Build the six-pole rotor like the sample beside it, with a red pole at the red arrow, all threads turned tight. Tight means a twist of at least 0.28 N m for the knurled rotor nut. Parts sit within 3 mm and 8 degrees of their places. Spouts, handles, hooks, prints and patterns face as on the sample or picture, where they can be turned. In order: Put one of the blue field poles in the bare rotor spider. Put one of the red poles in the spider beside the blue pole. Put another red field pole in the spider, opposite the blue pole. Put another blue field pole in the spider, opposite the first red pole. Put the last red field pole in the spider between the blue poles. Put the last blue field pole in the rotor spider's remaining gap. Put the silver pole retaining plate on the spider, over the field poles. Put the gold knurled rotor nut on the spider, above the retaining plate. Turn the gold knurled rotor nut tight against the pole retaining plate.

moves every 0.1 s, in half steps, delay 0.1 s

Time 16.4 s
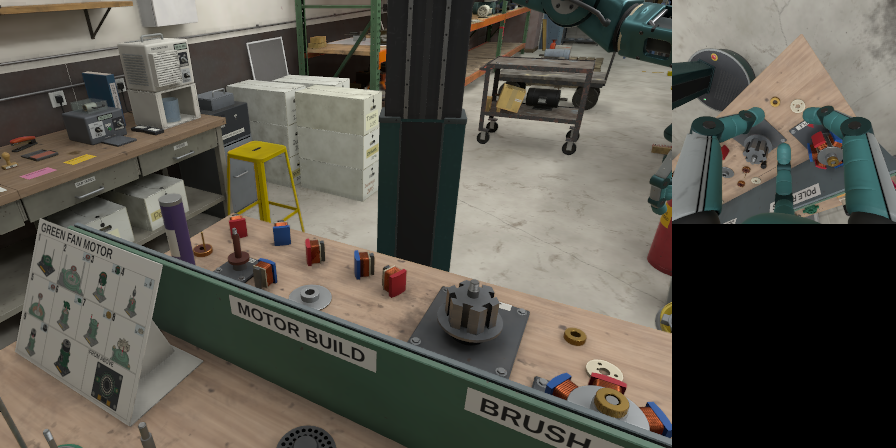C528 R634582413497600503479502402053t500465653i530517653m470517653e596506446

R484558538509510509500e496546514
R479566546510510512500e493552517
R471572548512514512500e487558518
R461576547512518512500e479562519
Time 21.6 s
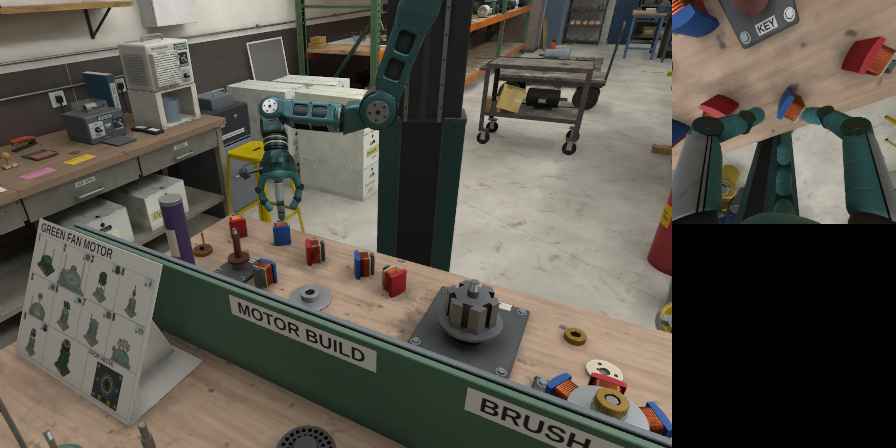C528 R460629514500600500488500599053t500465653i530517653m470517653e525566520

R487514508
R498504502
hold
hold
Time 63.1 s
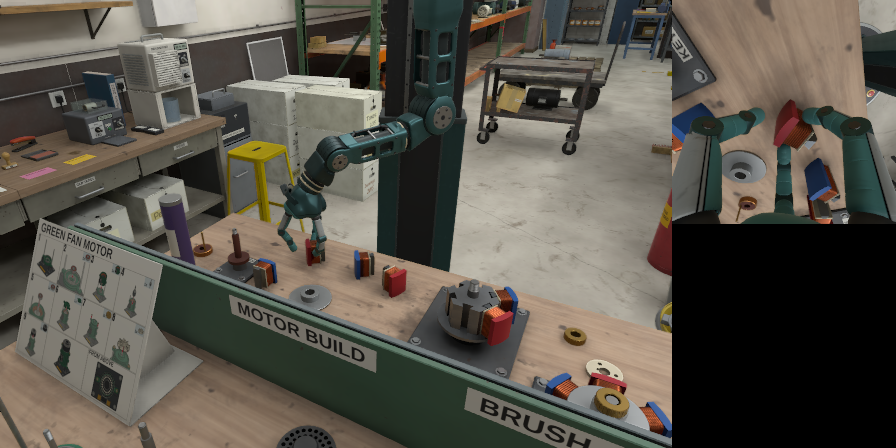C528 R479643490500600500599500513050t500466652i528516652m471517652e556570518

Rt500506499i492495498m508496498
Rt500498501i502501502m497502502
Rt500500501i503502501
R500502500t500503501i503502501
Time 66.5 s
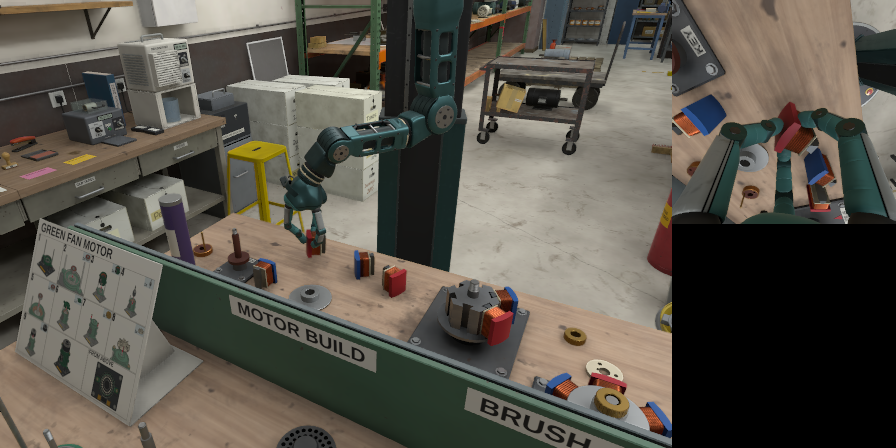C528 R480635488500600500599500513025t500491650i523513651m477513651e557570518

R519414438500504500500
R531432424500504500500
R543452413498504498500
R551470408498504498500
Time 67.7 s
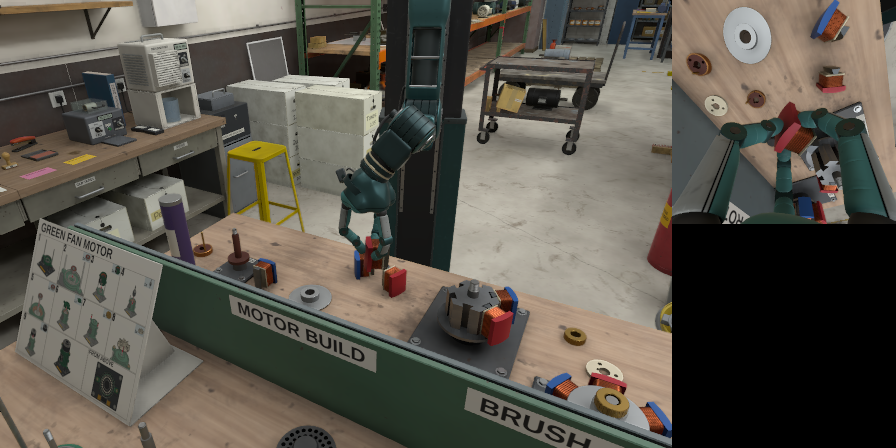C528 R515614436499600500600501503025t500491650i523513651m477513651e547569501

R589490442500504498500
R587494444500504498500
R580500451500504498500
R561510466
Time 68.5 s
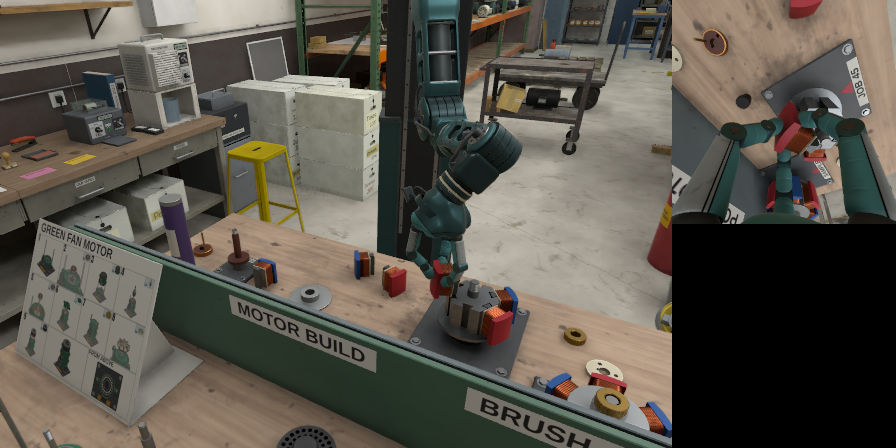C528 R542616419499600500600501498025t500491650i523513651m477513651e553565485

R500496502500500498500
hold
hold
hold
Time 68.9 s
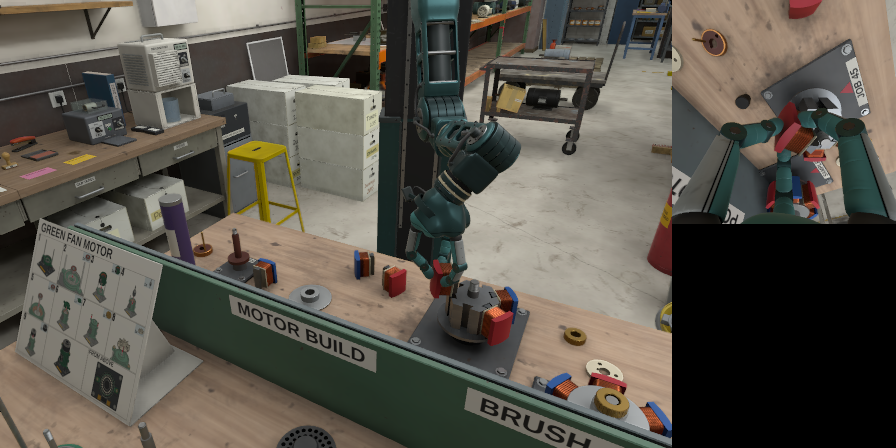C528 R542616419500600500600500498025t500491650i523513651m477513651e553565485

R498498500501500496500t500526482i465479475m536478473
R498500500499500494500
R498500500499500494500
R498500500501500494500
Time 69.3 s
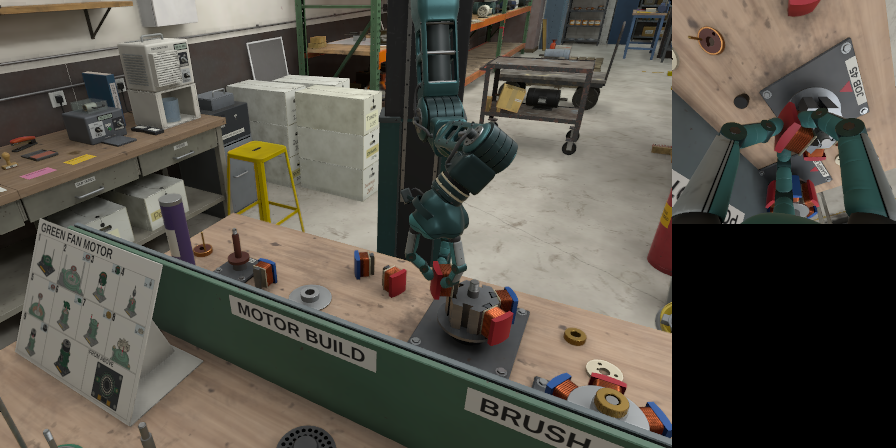C528 R542617419503600500600497498025t500491650i523513651m477513651e553565484

R500504500
R500506500
R500508502498500498500
R500510502
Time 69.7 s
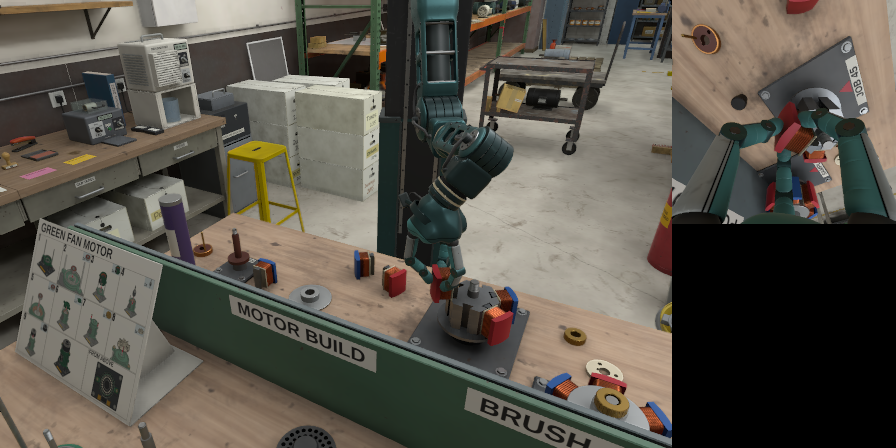C528 R542619419505600500600495498025t500491650i523513651m477513651e552565484

R500514502
R500518500
R500522500
R500524500
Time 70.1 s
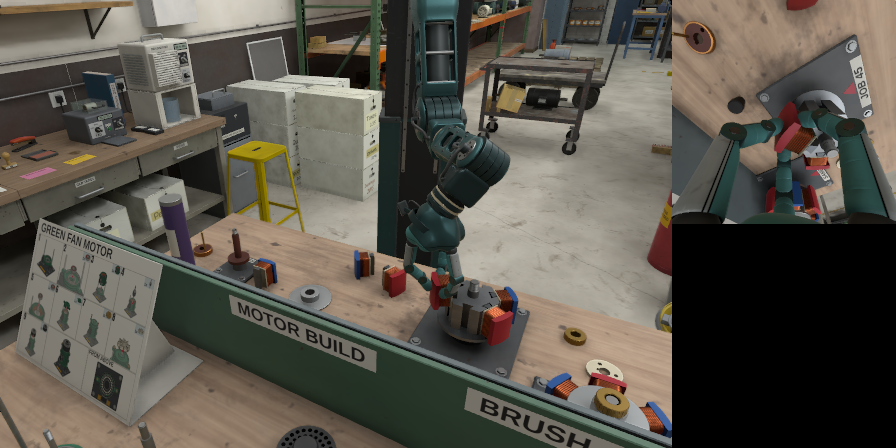C528 R542624419505600500600495498025t500491650i523513651m477513651e552565485

R500522502
R500520502
R500518500
R500514500
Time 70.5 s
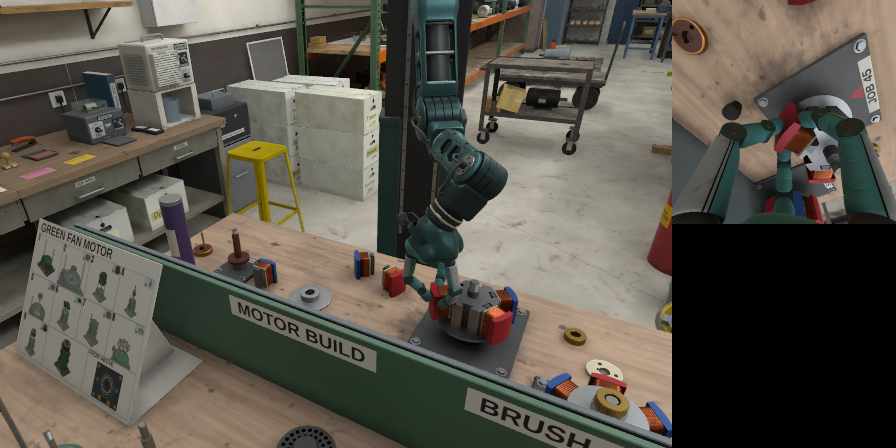C528 R542630419505600500600495498025t500491650i523513651m477513651e552565485

R500510500t500525483m536478473
R500510500500500500500t500520488i472483483m529482482
Rt500507497i490494496m511493496
Rt500499500i500500501m500500501
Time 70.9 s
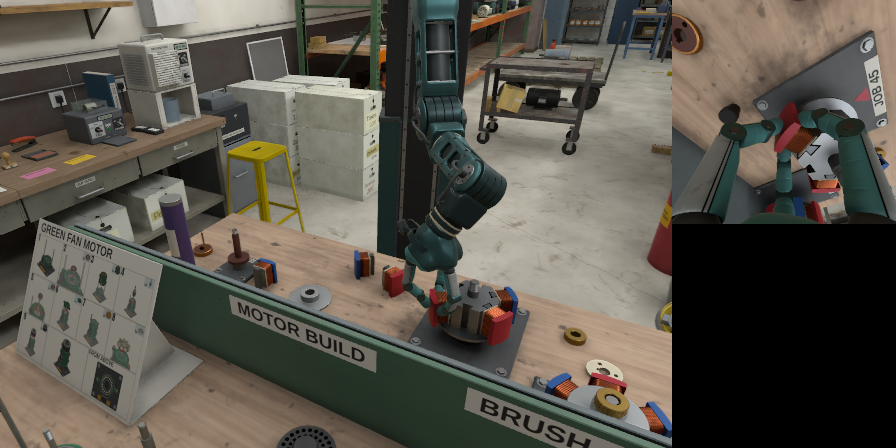C528 R542633419505600500600495498025t500491651i523513651m477513651e552564484

R500496502t500499500i501500500m499500500
Rt500499499i501501499m499501499
Rt500499499i501501499m499501499
Rt500493500i505503500m496502500
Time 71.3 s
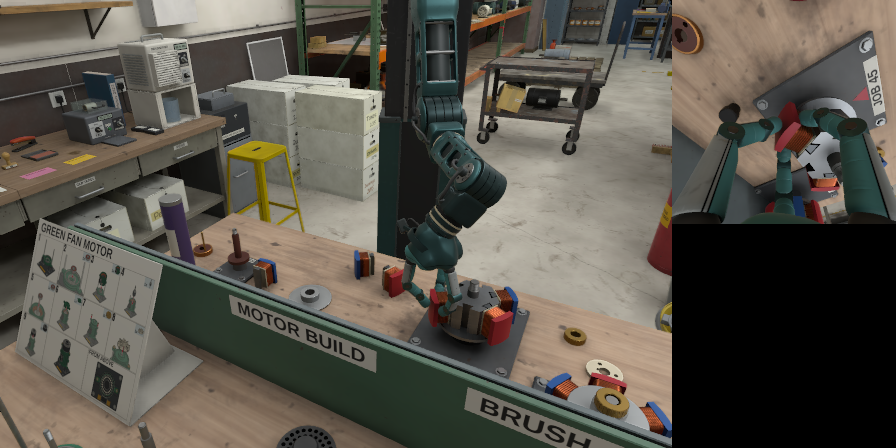C528 R542632419505600500600495498031t500488651i525515651m474515652e552565484

Rt500481501i511506501m490506500
Rt500481501i509505501
Rt500487501i504502501m495503501
Ri499500501m501500501
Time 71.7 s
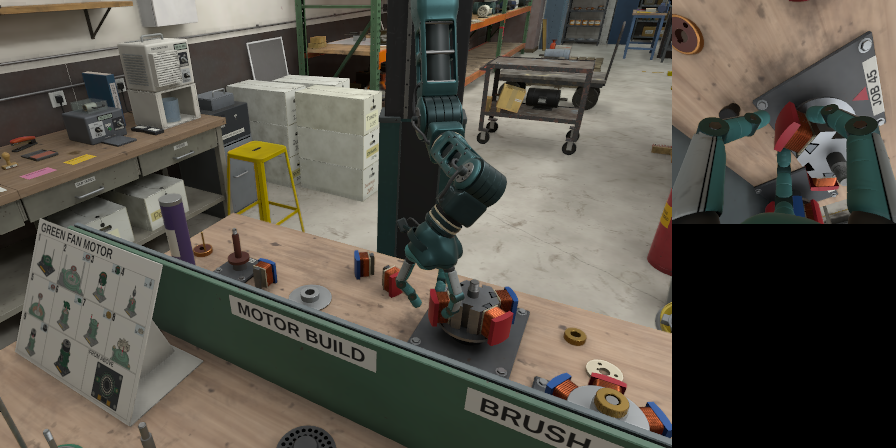C528 R542632419505600500600495498056t500470652i534520652m466520652e552565484

Ri497498500m503498500
R500502500i497498500m504498500
Ri496498500m504498500
Rm503498500
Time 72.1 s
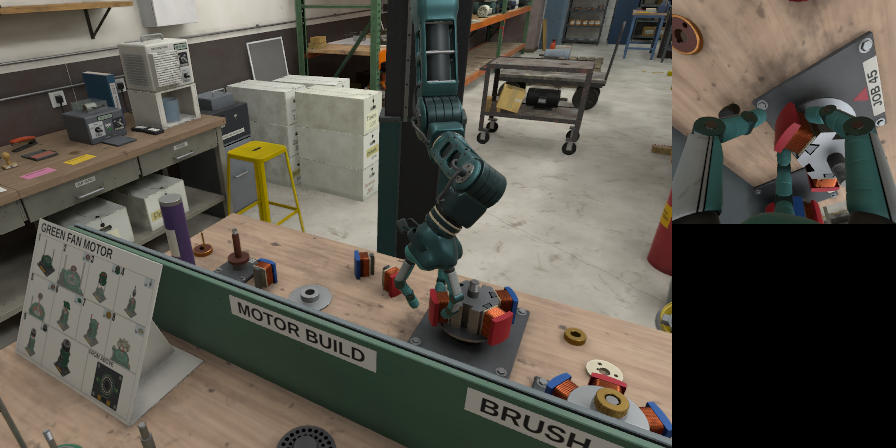C528 R542632419505600500600495498054t500467652i532518652m469518652e552565484

hold
hold
R500482500
R498464502t500497500i502501500m498501500
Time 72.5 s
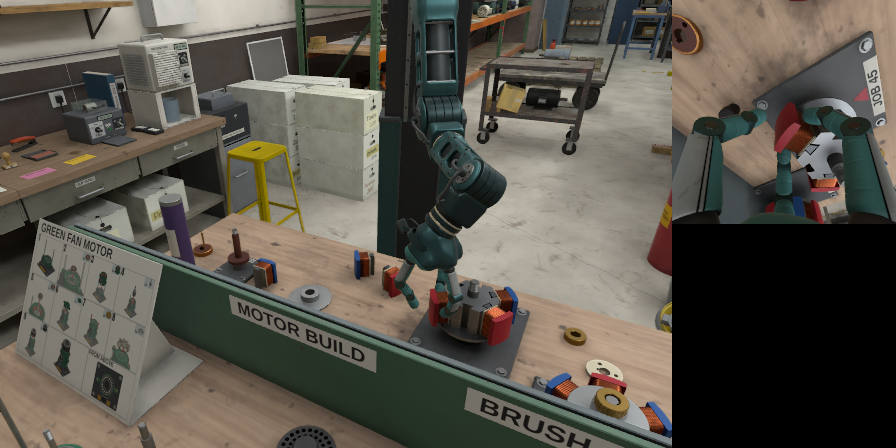C528 R542632419505600500600495498050t500467652i529517653m471517652e552565484

R481454503
R459454504
R430470512500500502500t500499500
R406490521
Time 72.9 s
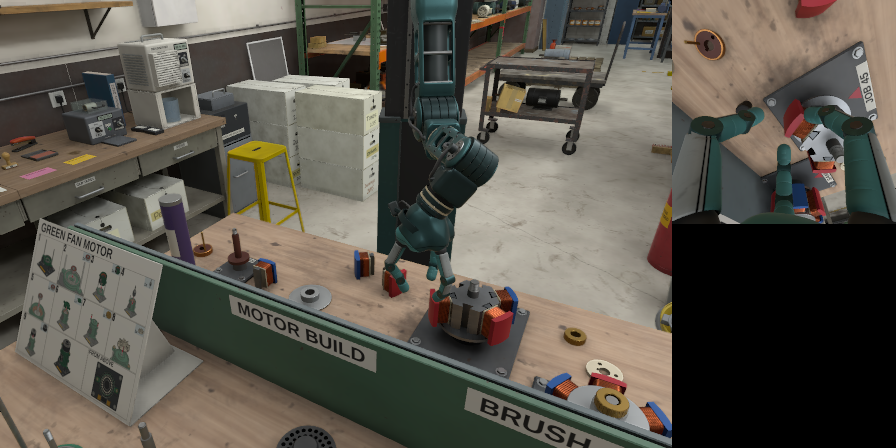C528 R535622420505600500600495498055t500464652i531518653m469518652e551565485

R395500529
R396504534500498502500
R400508538
R401508542501500504500
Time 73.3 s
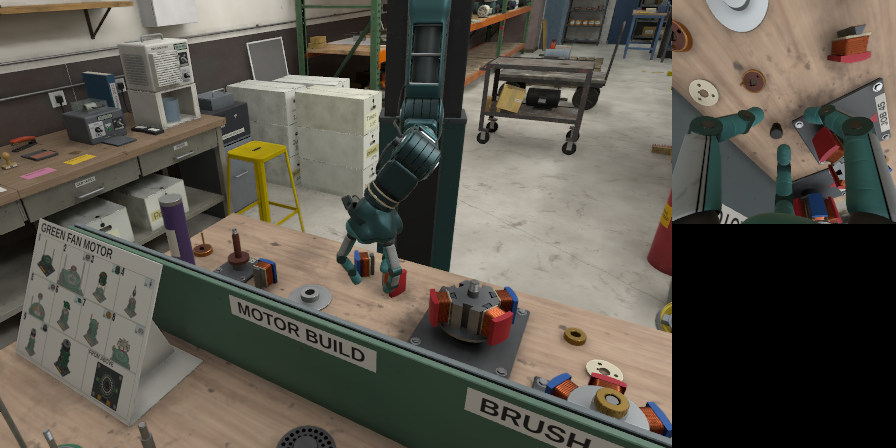C528 R513623427504600500600496499055t500464652i531518653m469518652e545566490

R402508547
R406508553
R411506560499500504500
R416506565
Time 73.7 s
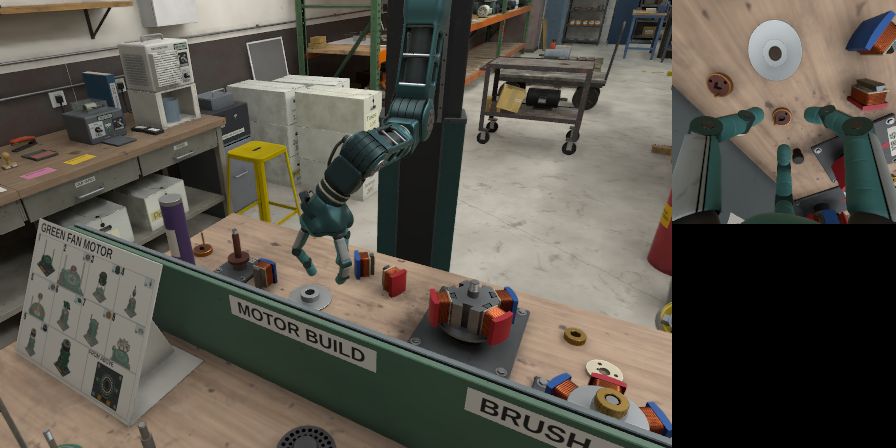C528 R492624438503600500600497499055t500464652i531518653m469518652e540567494

R419508573
R424508576
R426506578499500504500
R428508579
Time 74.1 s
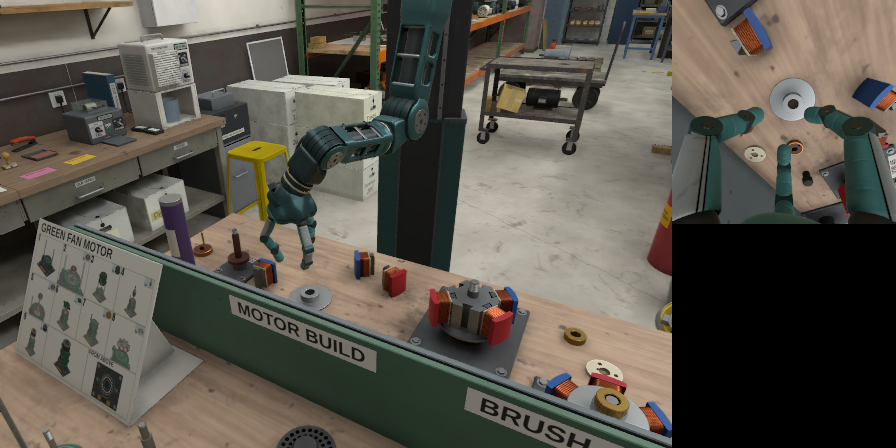C528 R474626454502600500600498499055t500464652i531518653m469518652e537568500

R431514573
R436518566
R451522548
R468526528
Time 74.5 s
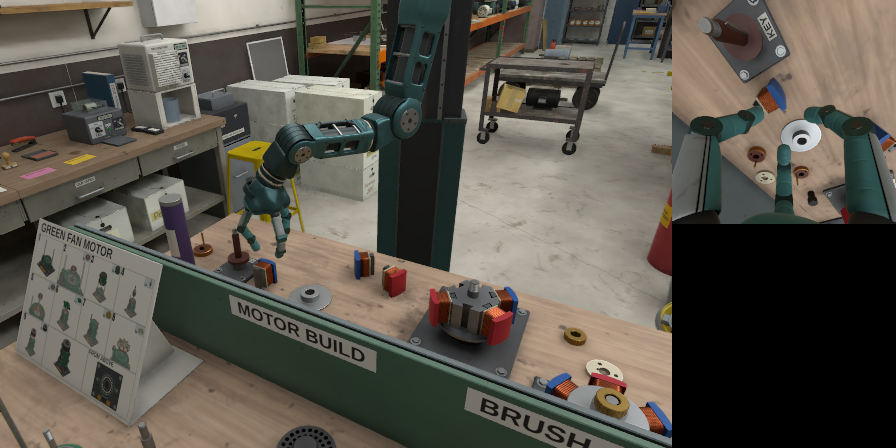C528 R460629469501600499600499499055t500464652i531518653m469518652e533568504

R484518512
hold
hold
hold
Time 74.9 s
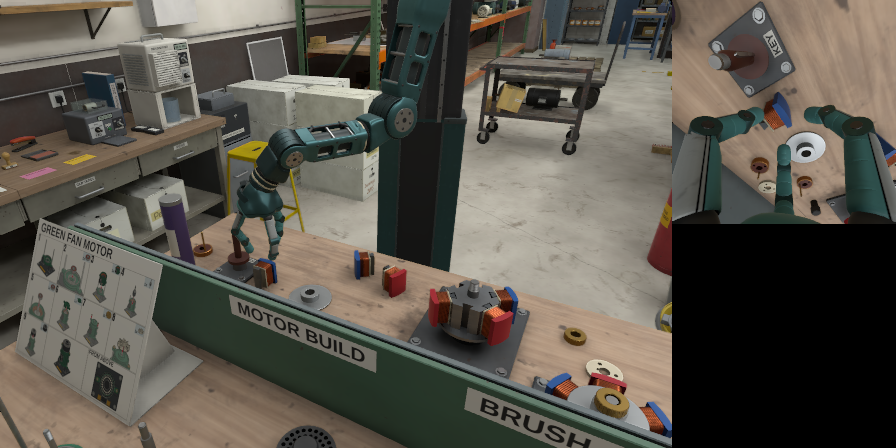C528 R456632471501600500600499499055t500464652i531518653m469518652e531567504

hold
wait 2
R500516498
R500532498500498502500
R500540498
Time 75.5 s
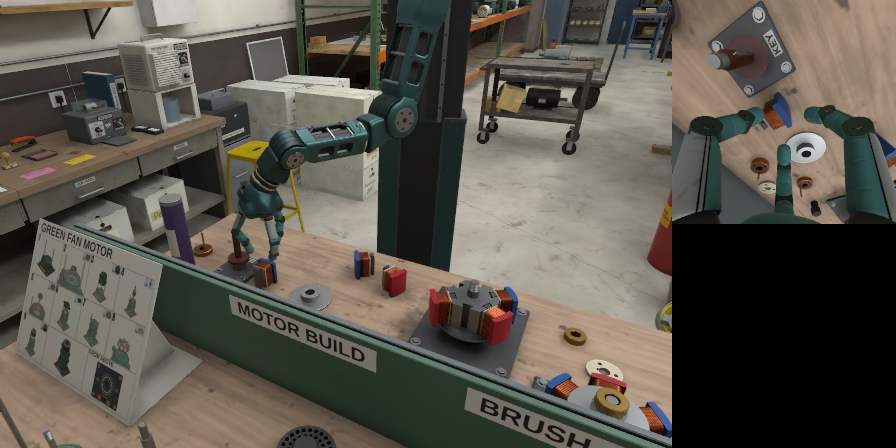C528 R457634471501600500600499499055t500464652i531518653m469518652e531567504

R500542500t500503500i497498500m502499500
R498536500i496498499m503498499
R500528500t500509497i488493496m512493496
R500516500t500501500i499499500m501500500
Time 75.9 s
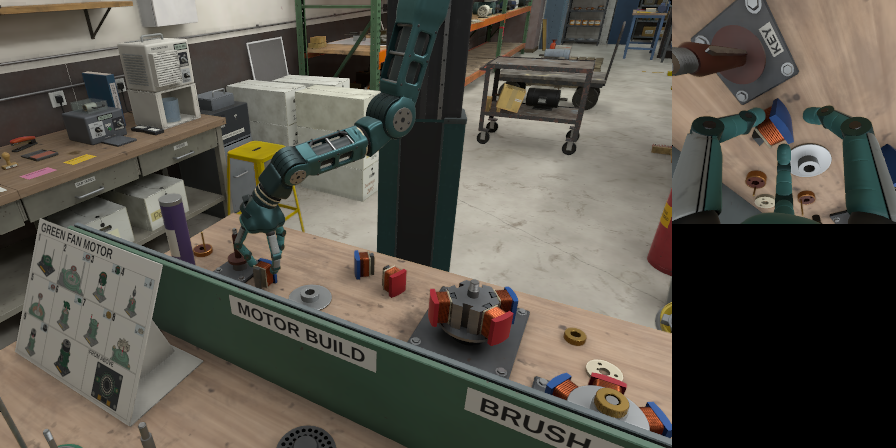C528 R456642471500600500600500500051t500466652i529517652m470517652e529567503

Rt500507498i491495497m509495497
R502500500t500498502i504502502m497502502
Ri501500501
Rt500497501i500500502
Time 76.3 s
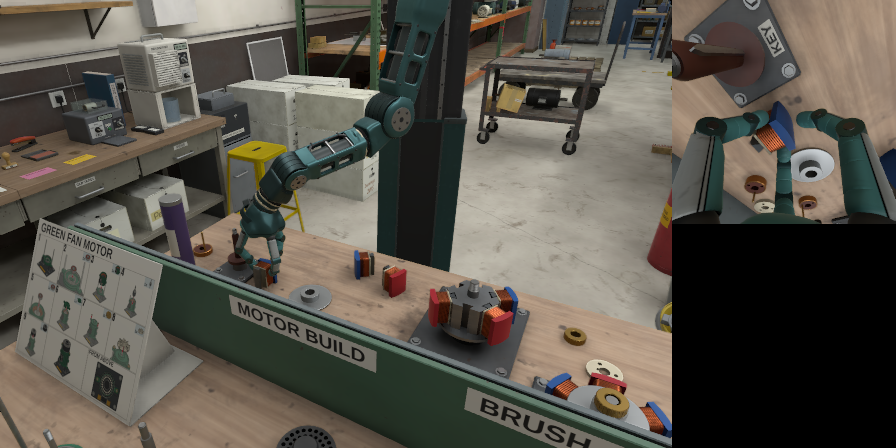C528 R456644471500600500600500500039t500470652i522513650m476514651e529567503

hold
Ri497498500
Ri496498500
Ri496498500
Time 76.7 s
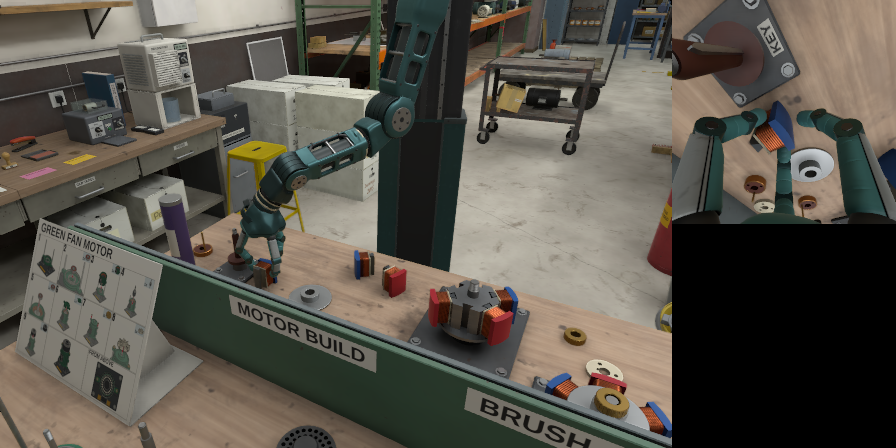C528 R457644471500600500600500500044t500467653i522513652m473516652e529567503

Ri496498500
Ri496498500
Ri496498500
Ri496498500
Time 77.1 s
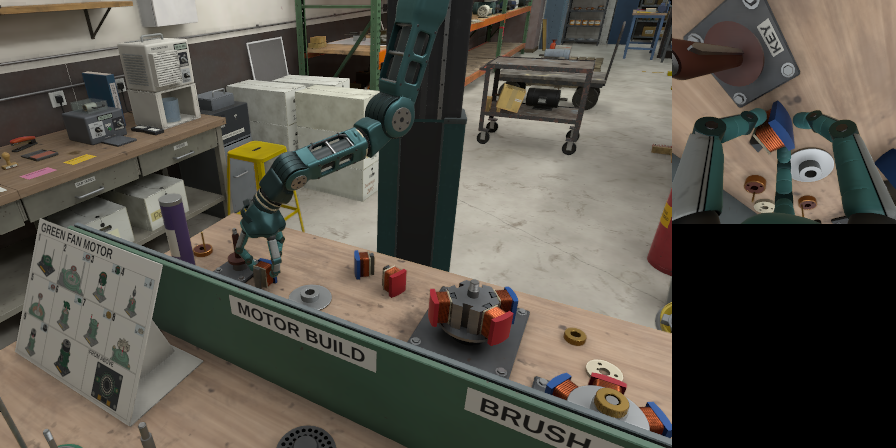C528 R457644471500600500600500500040t500467653i518510652m473516652e529567503

Ri496498500
Ri496498500
Ri496498500
Ri496497500
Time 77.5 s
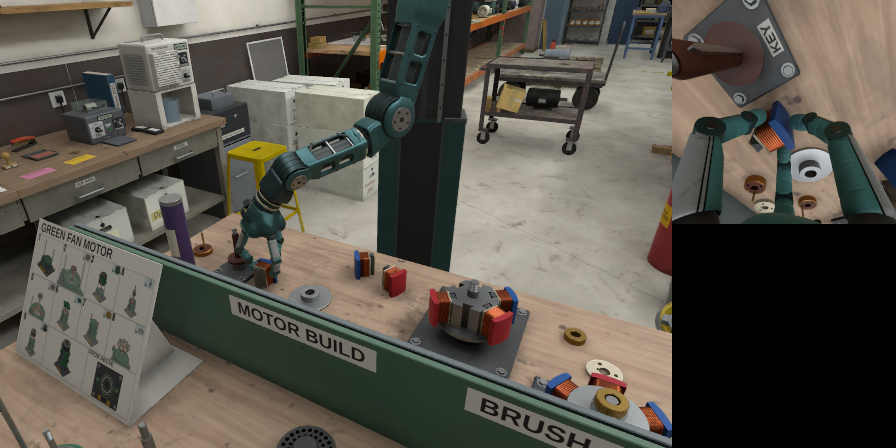C528 R457644471500600500600500500037t500467653i514508652m473516652e529567503

Ri496497500
Rt500501500i499499499m501499500
Rt500509497i489494493m511494496
Rt500518494i480489486m521488491
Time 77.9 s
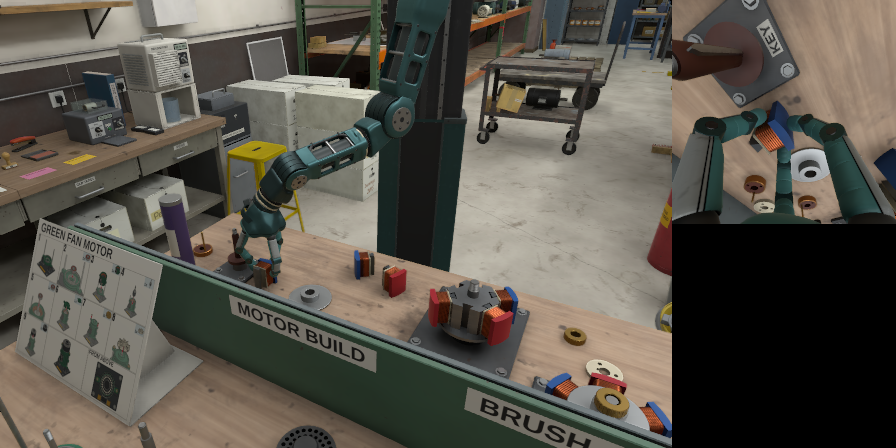C528 R457644471500600500600500500034t500468652i511506653m473515652e529567503

Rt500518493i478488484m521488489
Rt500513495i483490489m515491493
hold
hold
R498480500t500519492i476486482m523487488
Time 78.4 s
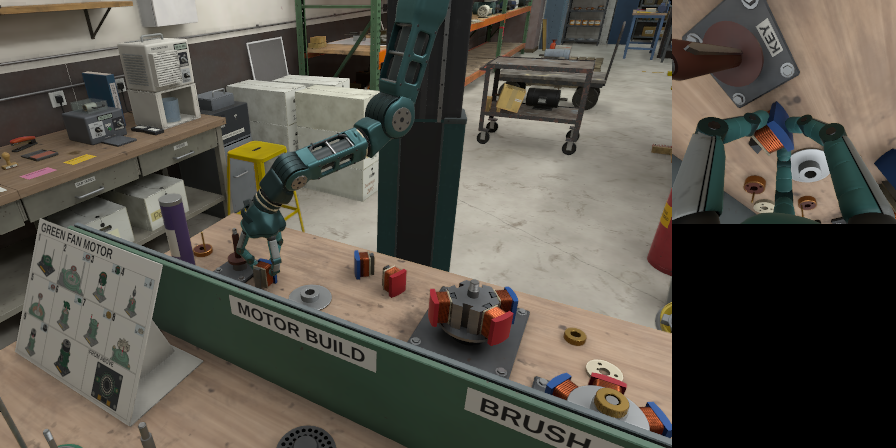C528 R457644471500600500600500500027t500472651i509505651m478513651e529567503

R500456498t500521491i475485480m525486486
R510430489500492502500t500524488i472484476m529484482
R523410479500484500500t500527486i469482472m532482479
R541404467500476500500t500530484i466480468m535480475
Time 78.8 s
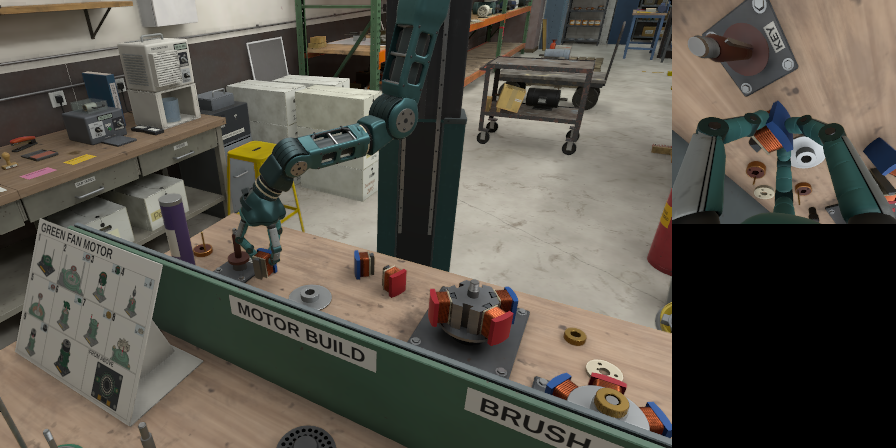C528 R458634470500600500600500504026t500472651i508505651m478513651e531568504

R557412456500470500500
R575436444500468500500
R584458435500468500500i467481468
R592474434500470498500
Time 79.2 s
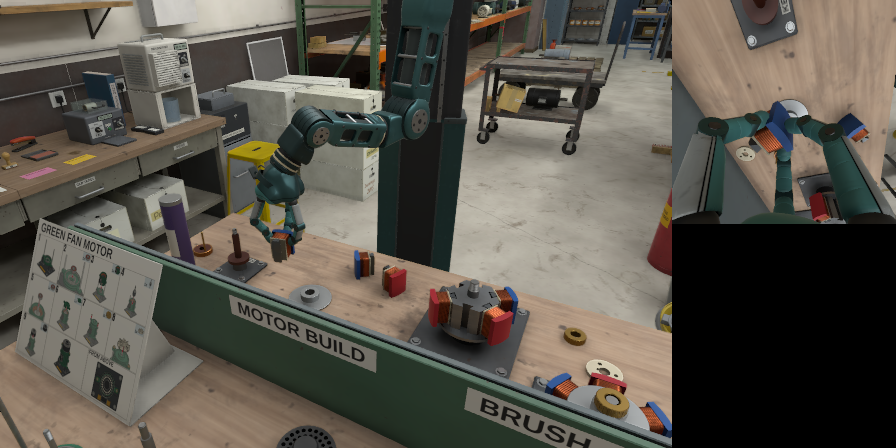C528 R472618459499600501597501525025t500472651i508505651m478513651e538569506

R596482435498470500500
R602486440498470500500
R604488448498470498500
R607488455498470498500
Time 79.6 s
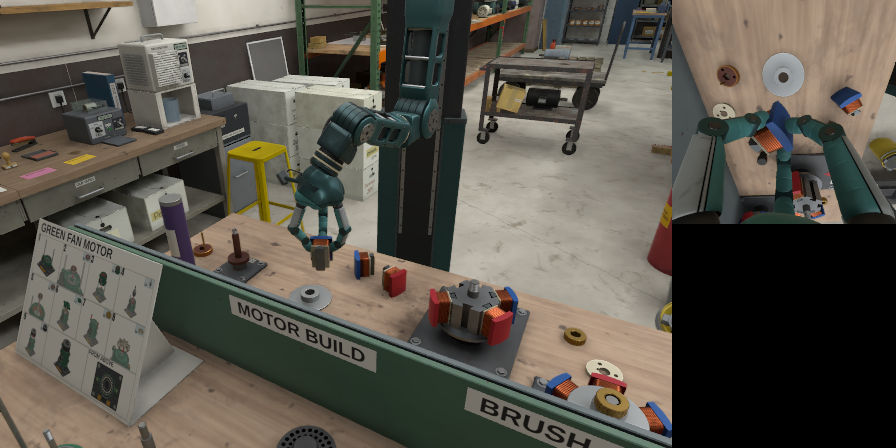C528 R493615446499600501588501547025t500472651i508505651m478513651e544570507

R610490463498470500500
R613490470498470500500
R615492476500470498500
R616492478500472498500
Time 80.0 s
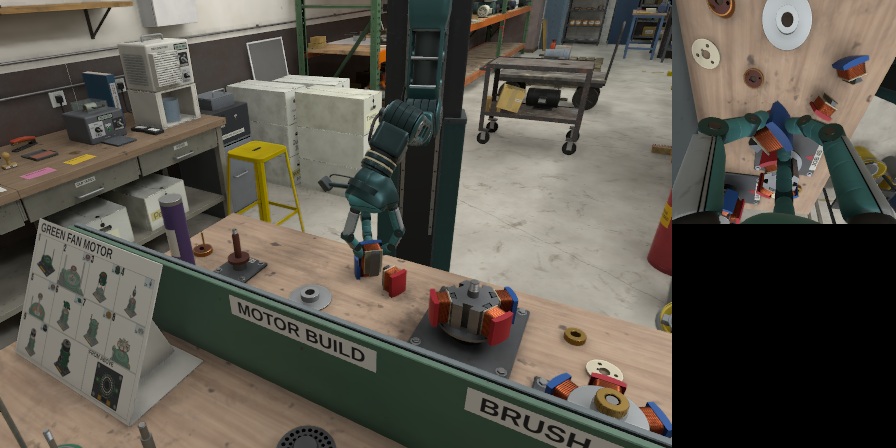C528 R517613438499600501575501566025t500472651i508505651m478513651e549570511

R616494480498472498500
R609498487498472498500
R602504494498474498500
R581512501498478498500
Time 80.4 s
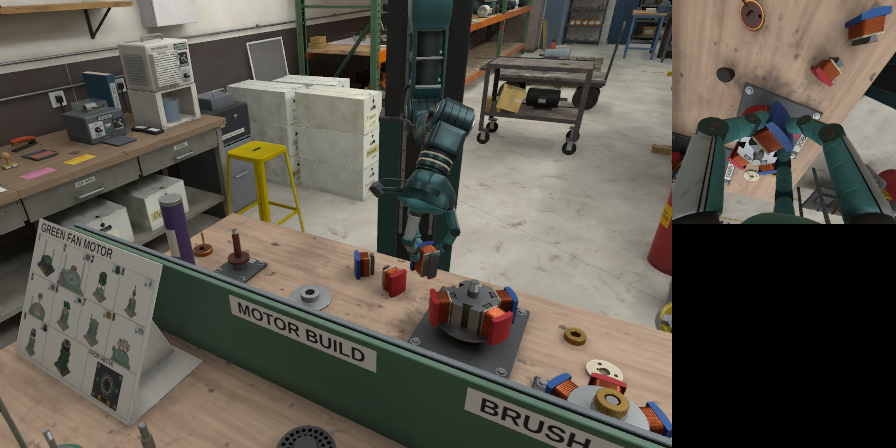C528 R541613434499600500560500580025t500472651i508505651m478513651e550570513

R554518506500484498500
R527512506500492498500
Rt500530484i467481470
hold
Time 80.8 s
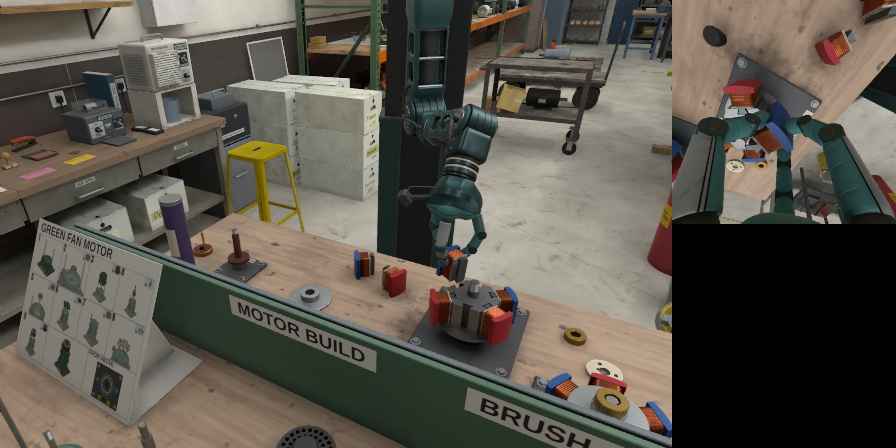C528 R551617435499600501552500586025t500472651i508505651m478513651e550570514

hold
R500496500
hold
R500496500498498500500
hold
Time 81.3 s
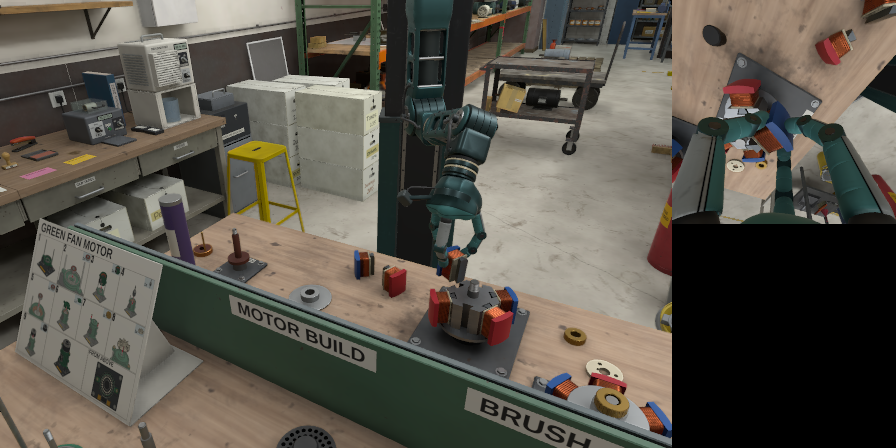C528 R551617435500600501552500586025t500472651i508505651m478513651e550570514

hold
R500496502496502497500
R500498502492502497500
R500500502490502497500
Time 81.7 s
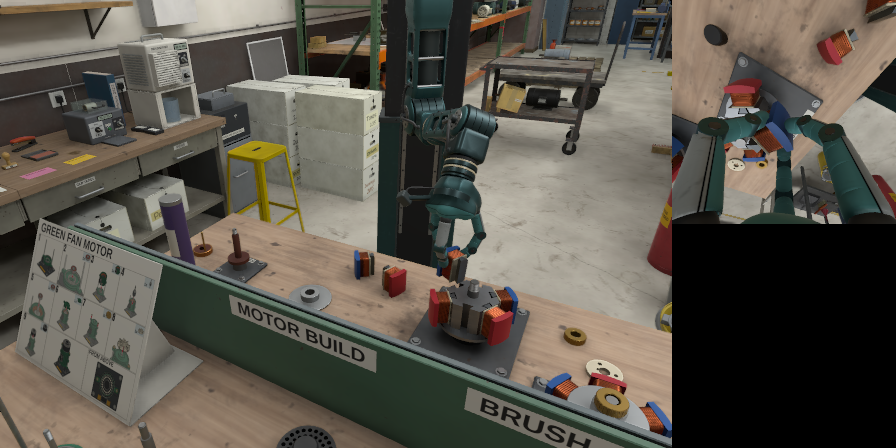C528 R551617435501600499552501586025t500472651i508505651m478513651e550570515

R500500502493502495500
R500502502494500497500
R500506502i468481470m535481474
R500508500
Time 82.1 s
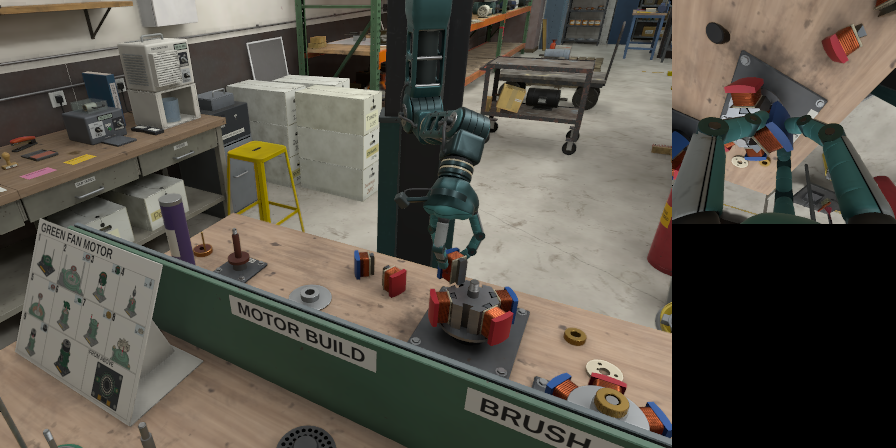C528 R551618435503600494552504585025t500472651i508505651m478513651e550570518

R500510500
R500516500
R500520502
R500522502
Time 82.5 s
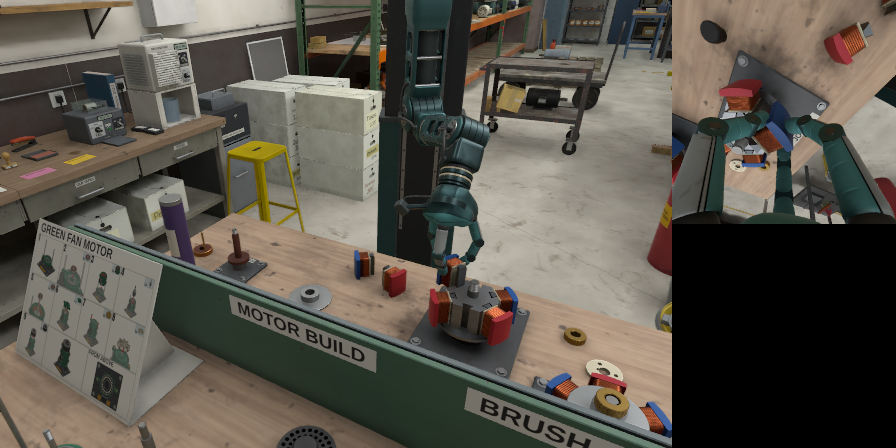C528 R551622435502600494552504585025t500472651i508505651m478513651e550570519

R500522502
R500522500
R500522500
R500518500
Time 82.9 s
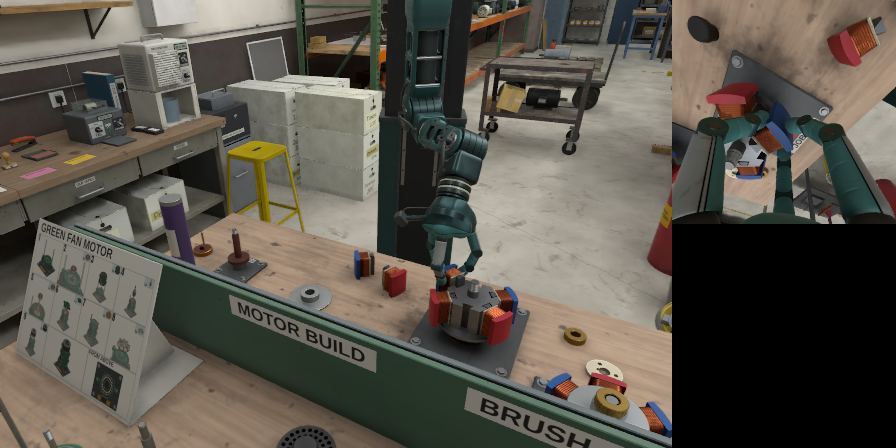C528 R551628435503600494552504585025t500472651i508505651m478513651e550570519

R500514500
R500510500
R500510500500500500500t500523489i474485480m528485483
Rt500508497i490494495m511494496
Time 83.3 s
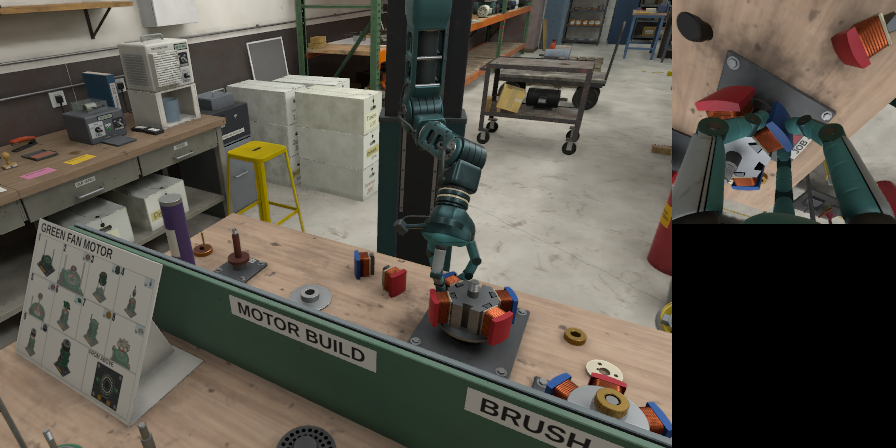C528 R551632435502600494552504585025t500472651i508505651m478513651e550570519

R500498502t500499500i500500501m500500501
R500498502t500499500i501500500m499501500
R500498500t500499499i501501499m499501499
R500498500t500499500i501501499m499501499
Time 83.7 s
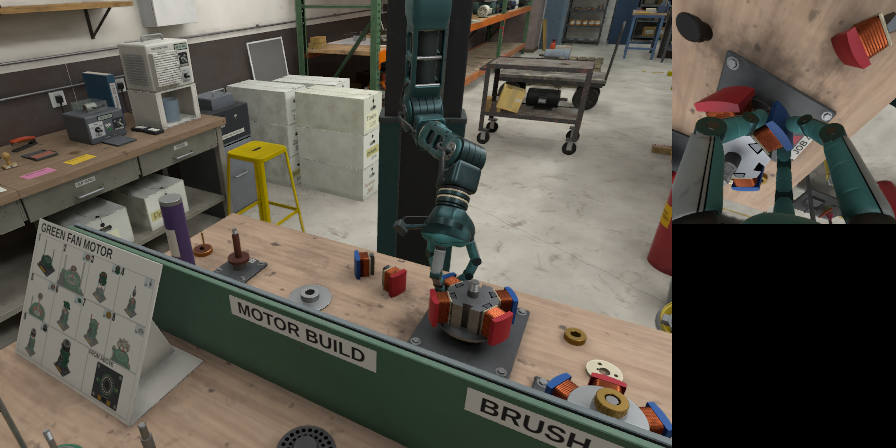C528 R551632435503600494552504585030t500470652i510506652m476514652e550570519

Rt500495500i506504500m495503500
Rt500492501i514508500m493504501
Rt500494501i517510501
R500498502t500499501m498501501
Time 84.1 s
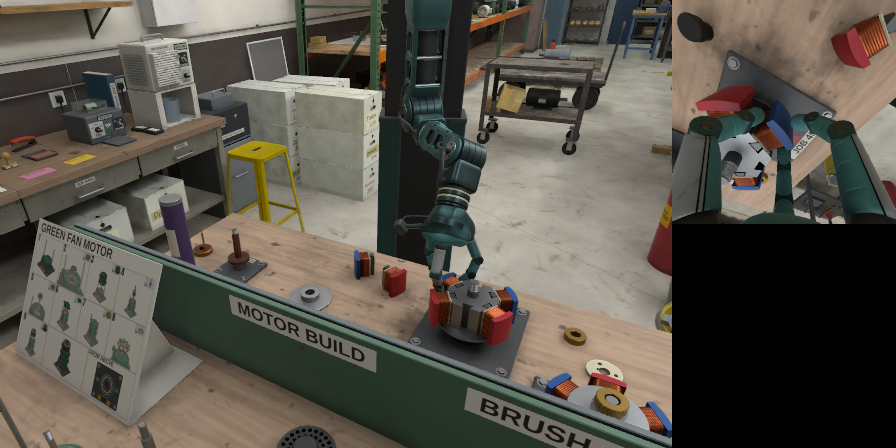C528 R551632435502600494552504585045t500464652i519511651m471517652e550570519

R500480502t500502501m501499501
R497460504500504500500t500501500i505503500m499500500
R486444512502518498500
R470442528506536499500
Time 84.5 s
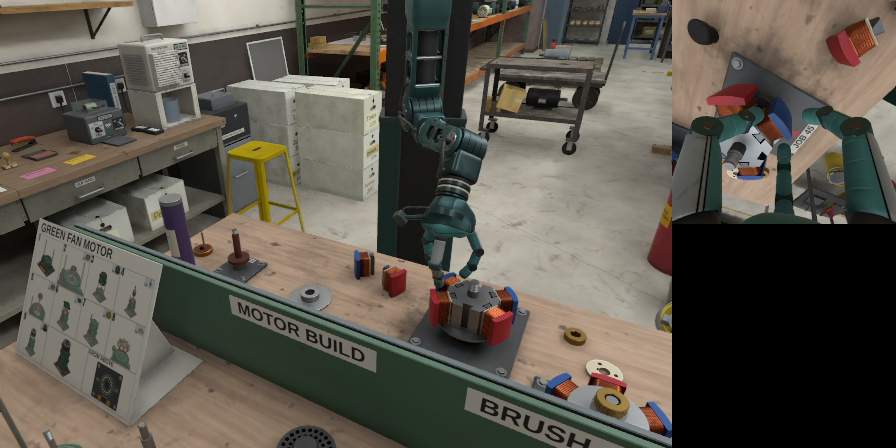C528 R551626436502600494554504584054t500464653i530517652m470517652e549570519

R451468546508558501500
R437504558508572503500
R434532563508578503500
R441548560506574501500
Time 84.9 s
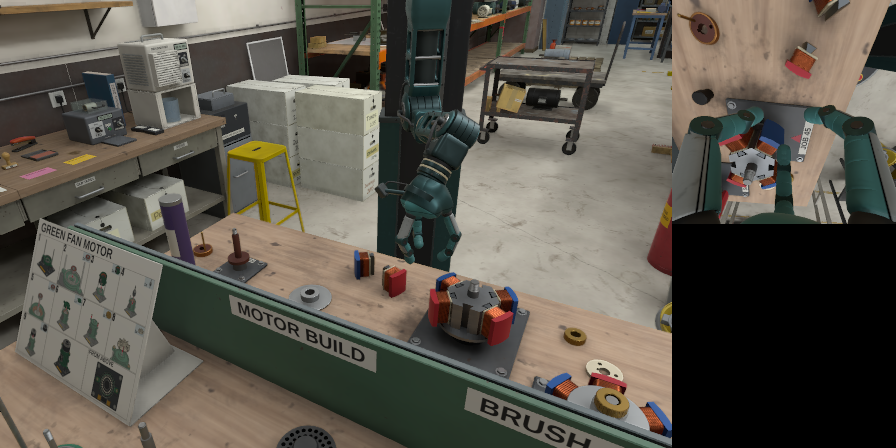C528 R539622446501600498586500551056t500464653i531518652m469518652e550570521

R457550546502562500500
R473542531502546502500
R488524514502524502500
hold
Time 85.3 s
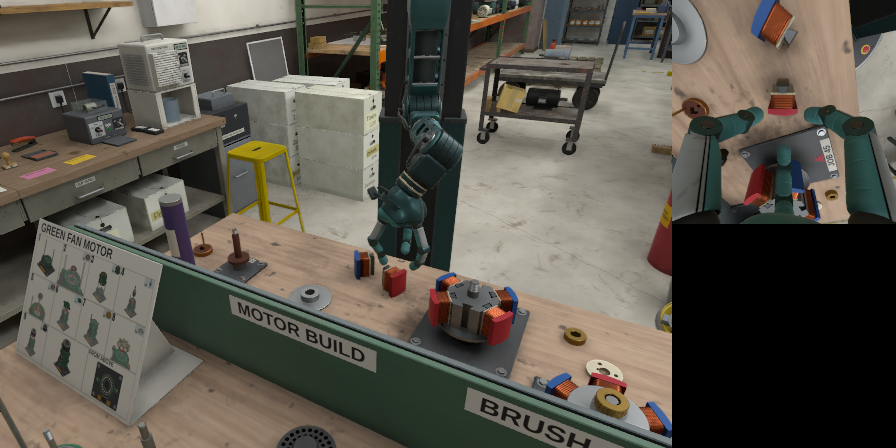C528 R531631456500600500599500512056t500464653i531518652m469518652e550570524

hold
hold
hold
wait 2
R500516498500498500500
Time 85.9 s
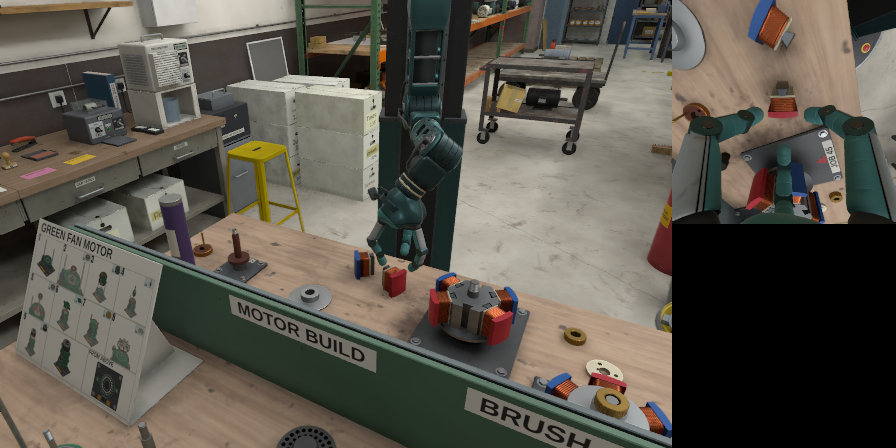C528 R531632456500600500599500511056t500464653i531518652m469518652e550570523

R500534498500496500500
R500544498
R500544498t500503500i498499500m502499500
R500538500
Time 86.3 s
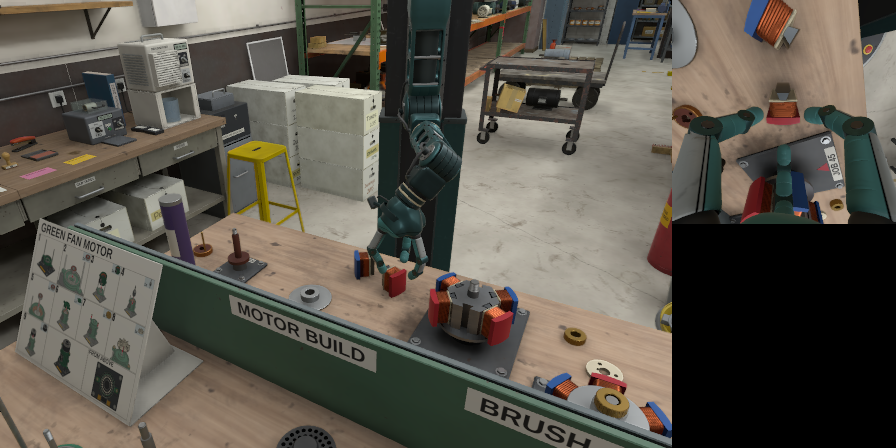C528 R531638455500600500599500513056t500464653i531518652m469518652e550570522

R500528500t500509498i489493497m511493497
R498514500t500502500i498499500m502499500
Rt500508498i491495498m509495498
R500500500t500498501i503502502m497502502
